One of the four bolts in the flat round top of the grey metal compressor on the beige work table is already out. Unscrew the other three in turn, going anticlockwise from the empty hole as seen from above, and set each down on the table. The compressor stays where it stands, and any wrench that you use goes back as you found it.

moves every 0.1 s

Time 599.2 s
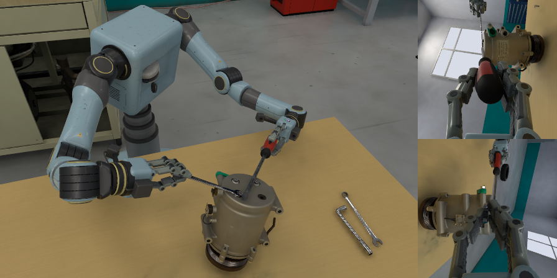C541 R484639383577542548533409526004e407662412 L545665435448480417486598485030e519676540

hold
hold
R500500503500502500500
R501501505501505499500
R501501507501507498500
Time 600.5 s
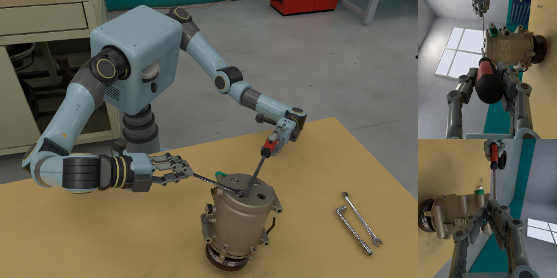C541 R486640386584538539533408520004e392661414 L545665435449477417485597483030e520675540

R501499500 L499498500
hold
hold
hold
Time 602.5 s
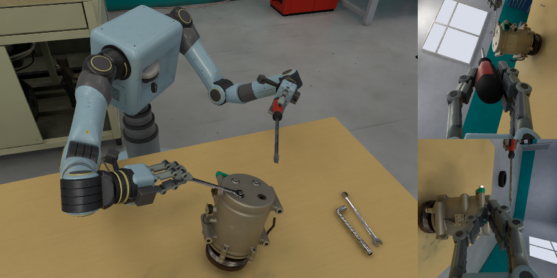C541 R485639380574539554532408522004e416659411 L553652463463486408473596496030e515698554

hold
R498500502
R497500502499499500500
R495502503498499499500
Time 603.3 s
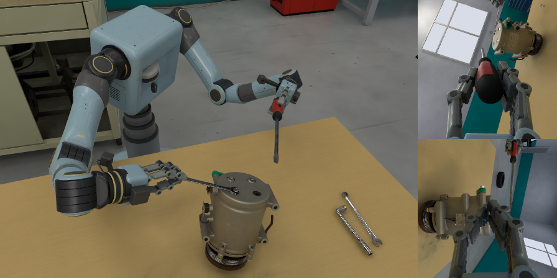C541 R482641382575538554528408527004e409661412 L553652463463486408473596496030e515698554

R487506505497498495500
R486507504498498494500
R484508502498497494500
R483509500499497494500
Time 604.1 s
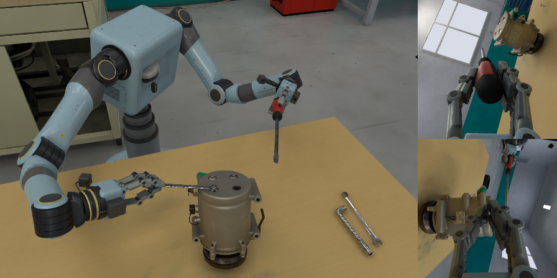C541 R469648383577526559508406532004e389660414 L553652463463486408473596496030e515698554

R483510493502498492500
R484510492503499492500
R485511491504499493500
R487510491504500494500
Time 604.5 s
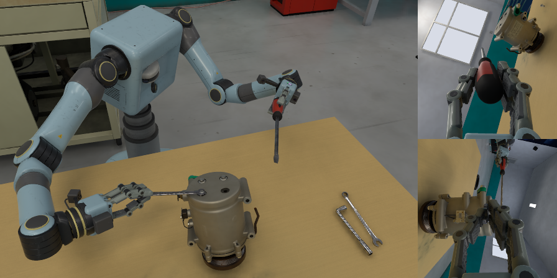C541 R462653379578514561496404528004e386661415 L553652463463486408473596496030e515698554

R489509492505500494500
R491508493505500495500
R493507493506501495500
R494506494505501496500
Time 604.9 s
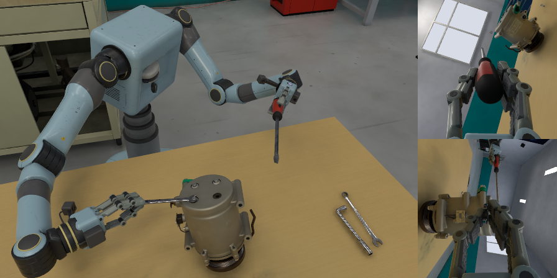C541 R459655376579505562489403522004e388664415 L553652463463486408473596496030e515698554

R496505494505501497500
R497503494505501498500
R498502495505501498500
R499501496504501499500
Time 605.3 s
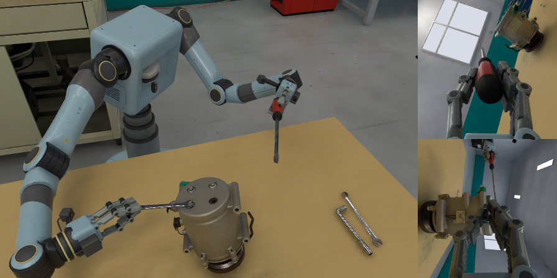C541 R457657373579497561485402515004e390666415 L553652463463486408473596496030e515698554

R499500496503501499500
R500500498
R501500499501501500500
hold
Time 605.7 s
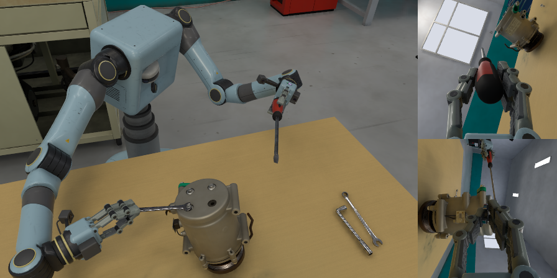C541 R457658372580495560484402513004e392667415 L553652463463486408473596496030e515698554

L500499500
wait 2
R502498501
R502498502
R502498503
R502499503
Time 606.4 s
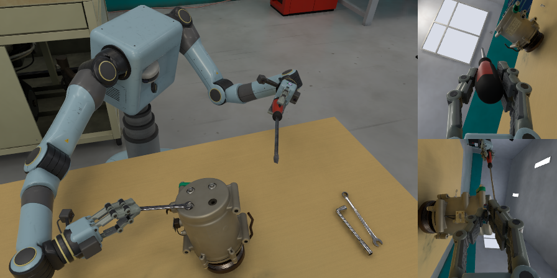C541 R457657373580495560484402513004e390667415 L553652463463486408473596496030e515698554

hold
R501498501
R500495501
R499492501
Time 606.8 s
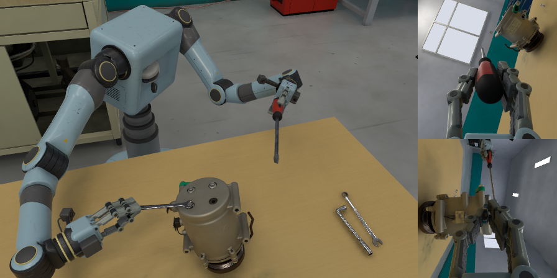C541 R457657373580495560484402513004e389666416 L553652463463486408473596496030e515698554

R498488502
R498486503
R505485505500501501500
R514485507501502502500
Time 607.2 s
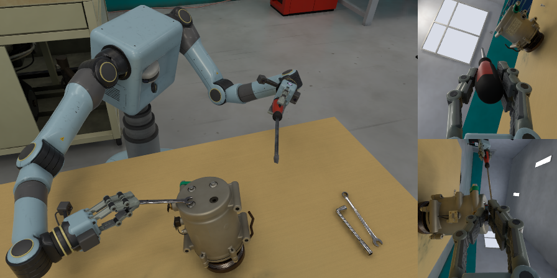C541 R457652374580495559485402512004e386663416 L553652463463486408473596496030e515698554

R520486509501503502500 L500499501
R521486510501504502500
R521486510501504503500
R520486509501503503500
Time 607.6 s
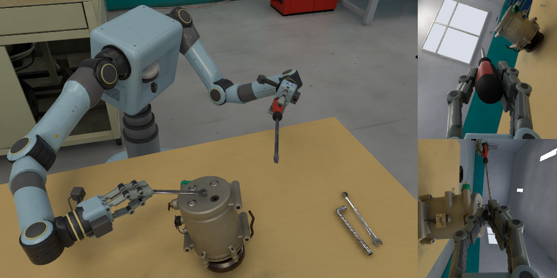C541 R464647378583497556489401511004e382659416 L553652463463486408473596496030e515698554

R513491505501502501500
R505496502
hold
hold
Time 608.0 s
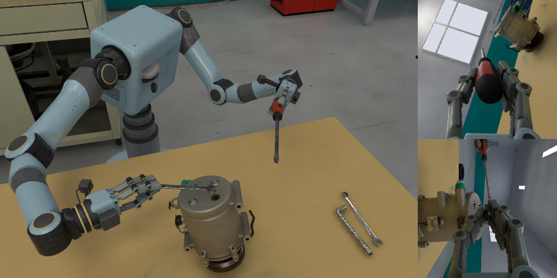C541 R469645379584498554491401510004e381658416 L553652463463486408473596496030e515698554

hold
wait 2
R500500500e501500500 L500500500e498497501
Re502500501 Le497495502
R499500500500500500500e502498501 Le497492503
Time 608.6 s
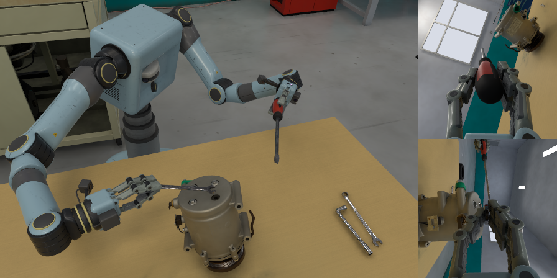C541 R469645379584498554491401511004e381658417 L553652463463486408473596496030e515696554

Re502497502 Le496492504
Re502496502 L499500501e496490504
Re503496502 L499500501e495488504
R500500501e503495503 Le495486505
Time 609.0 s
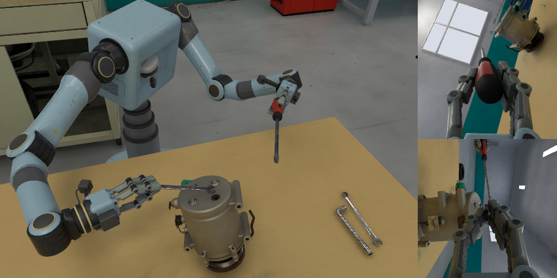C541 R469645379584498554491401510004e382657417 L553652463463485408473596496030e513693556

Re504494503 Le495484505
Re504494503 Le495483505
Re505493504 Le495482505
Re505492504 Le495481505
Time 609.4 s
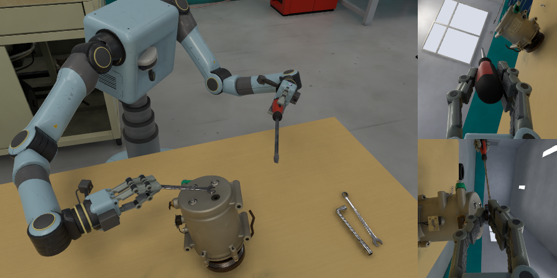C541 R469645379584498554491401510004e384654419 L553653463463485408473596496030e511686558

R500500501e506491504 Le496480505
Re506490504 Le496479505
Re507490505 Le497478505
R499499501e507488504 Le497478504
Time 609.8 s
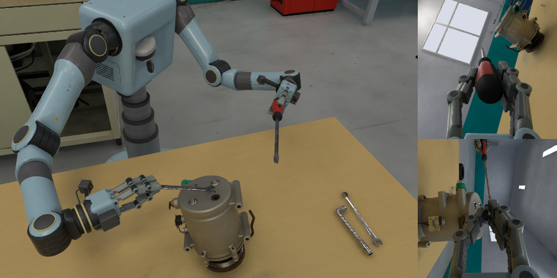C541 R469645379584498554491401510004e387651420 L553653463463485408473596496030e510677560

Re507488504 Le498478504
Re507488504 Le498478504
R500500501e508488504 Le498477503
Re508487504 Le499476503
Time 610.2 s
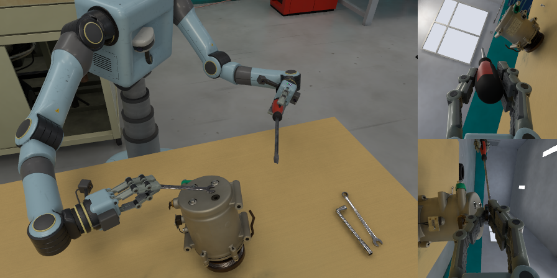C541 R469645379584498554491401510004e390646422 L553653463463485408473596496030e509668561

Re509486504 Le500475503
R499499501e510485503 Le500475502
Re510484503 Le501474502
Re511483503 Le502473502
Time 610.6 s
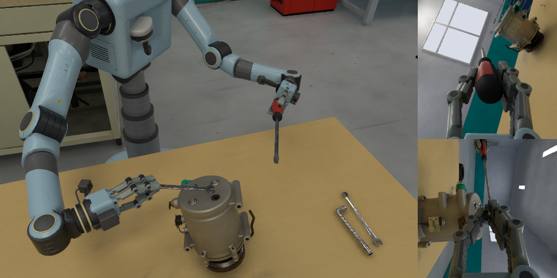C541 R469645379584498554491401511004e393640423 L553653463463485408473596496030e510658562

R500499501e513482502 Le503472501
Re514481502 Le504471501
R500498501e515480501 L499498501e505470500
Re514481501 Le505472499
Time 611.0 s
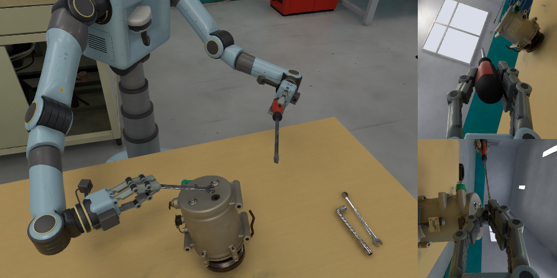C541 R469645379584498554491401510004e399633424 L553653463463485408473596496030e511647562

Re512483500 Le505477499
R500499501e510487500 L500499500e505481499
Re508489499 Le504484499
Le503487499
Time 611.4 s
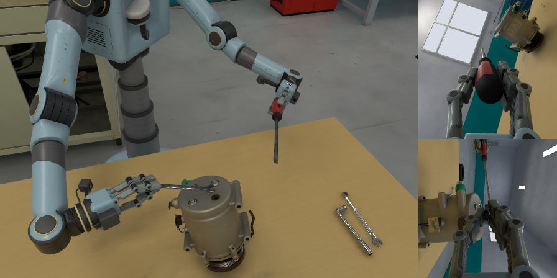C541 R469645379584498554491401510004e403627424 L553653463463486408473596496030e513638562

hold
hold
hold
R501498508500499500500
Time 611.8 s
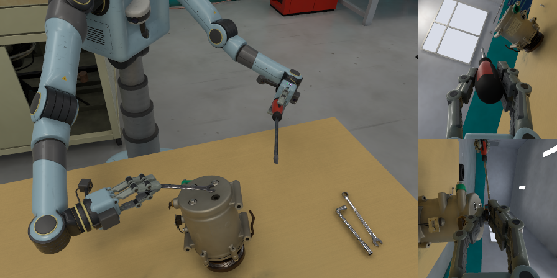C541 R469645379584498554491401511004e404626424 L553653463463486408473596496030e514637562

R502498517
R503499528500498500500
R504499534501497500500
R506500541501496500500
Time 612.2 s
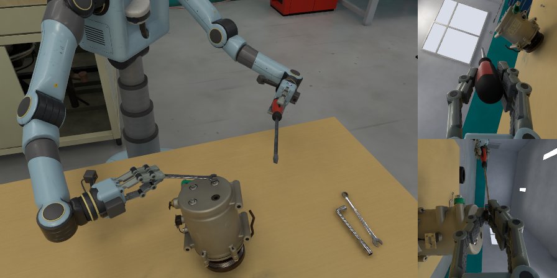C541 R471645388583499556492401510004e391633428 L553652463463486408473596496030e514637562

R507501546501497500500
R507502552501497500500
R507503555501497501500
R508504558
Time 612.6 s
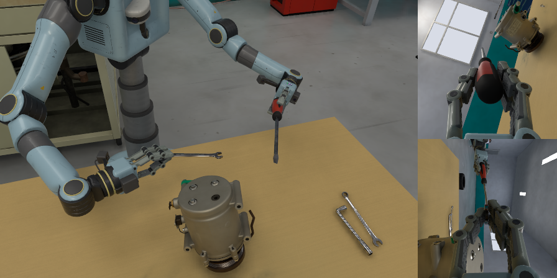C541 R474646405581499559492401509004e376635433 L553652463463486408473596496030e514637562

R509506560501499501500
R508509562
R508511561501501501500
R507514560501503501500
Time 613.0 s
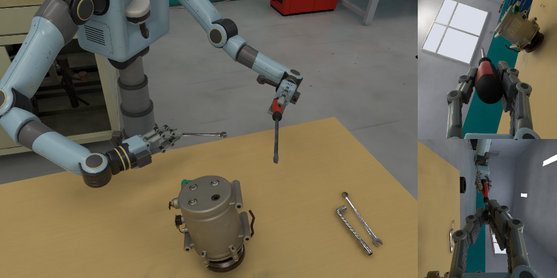C541 R478649429580499560493400507004e365634438 L553652463463486408473596496030e514637562

R507516559501504502500
R506519556500506502500
R505521553500508502500
R503523549500510501500
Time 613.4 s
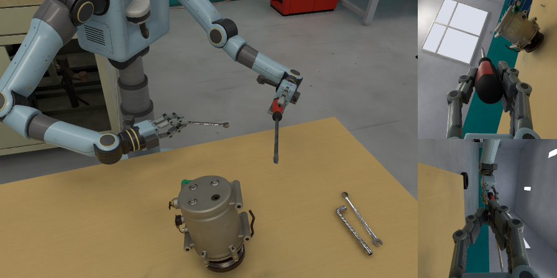C541 R482657454585501552497400506004e358641448 L553652463463486408473596496030e514637562

R501524545501511501500
R499525539501513502500
R497526535501515502500
R494527530500516502500
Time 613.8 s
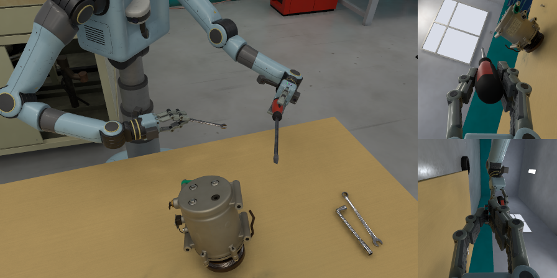C541 R482668470593501536500400505004e353652471 L553652463463486408473596496030e514637562

R491527525500517502500
R487527520500518502500
R485527516501518502500
R482525513501518502500
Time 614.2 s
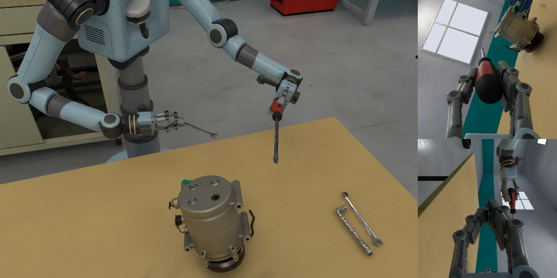C541 R478678479599503512503400504004e348656500 L553652463463486408473596496030e514637562

R481523510501517502500
R479522508500516501500
R479520505500515501500
R480517504500513501500
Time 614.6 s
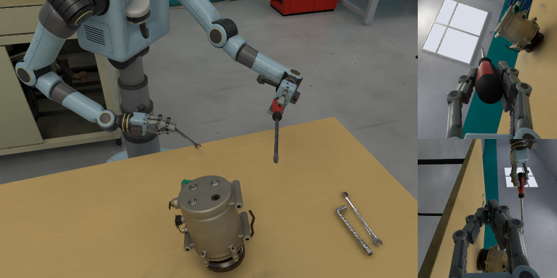C541 R471686482600504492505400502004e347652521 L553652463463486408473596496030e514637562

R482514503501512501500
R485511502500510500500
R488508501500507500500
R493504501500504500500
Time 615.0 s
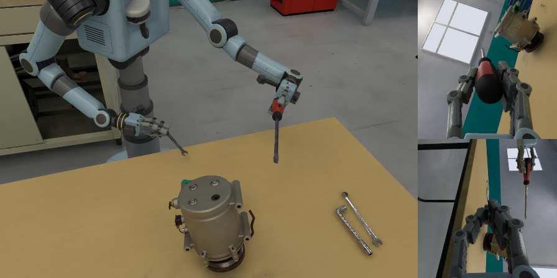C541 R464692483597505476506400500004e347649530 L553652463463486408473596496030e514637562

R497501500
hold
hold
hold
hold
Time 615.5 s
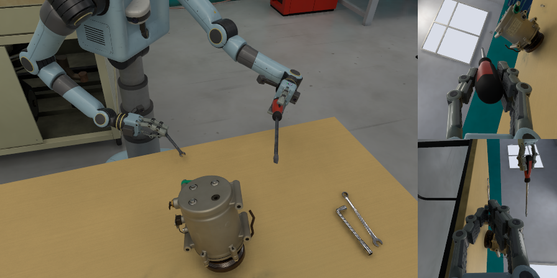C541 R463693483596506474506400500004e347648531 L553652463463486408473596496030e514637562

R501504497
R502509494
R502514491
R502517490
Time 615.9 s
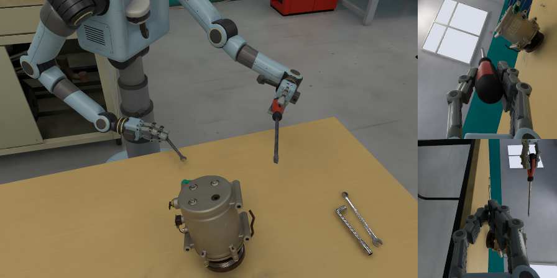C541 R464697480596505474506400500004e348650528 L553652463463486408473596496030e514637562

R501517491
R501515494
R500512497
R500509500
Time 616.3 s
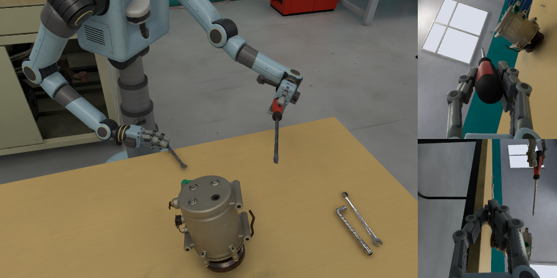C541 R464703478596505474506400500004e350654524 L553652463463486408473596496030e514637562

R500505500
R500503500
hold
hold
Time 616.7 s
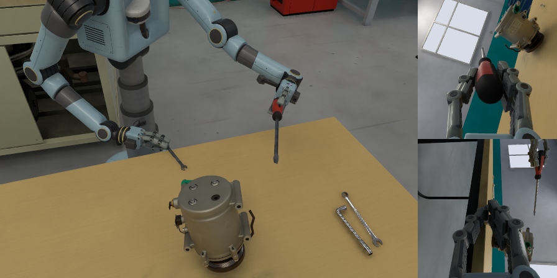C541 R464704477596505474506400500004e351654524 L553652463463486408473596496030e514637562

hold
R500500501
R500501501500500500520
hold
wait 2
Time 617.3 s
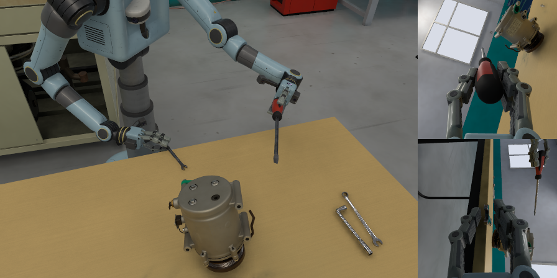C541 R464704478596505474505400500026e351655524 L553652463463486408473596496030e514637562

R499500500
R495500504
R490500508
R484499513
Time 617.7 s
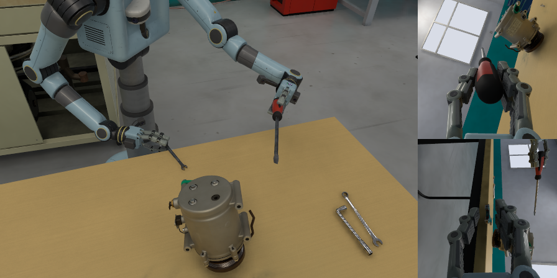C541 R462705479596506474506400500026e350653525 L553652463463486408473596496030e514637562

R482499516
R482498516
R485497513
R491497507
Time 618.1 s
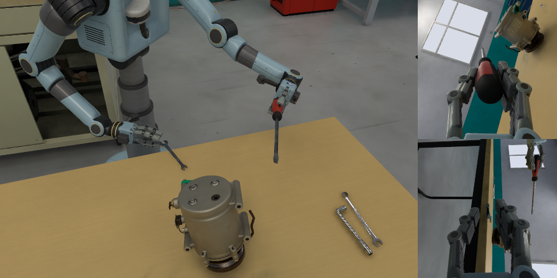C541 R456704484596506474506400500026e347649529 L553652463463486408473596496030e514637562

hold
hold
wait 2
R499499500 L499498500e500497500
R500494500e500494499 L500493500e500492500
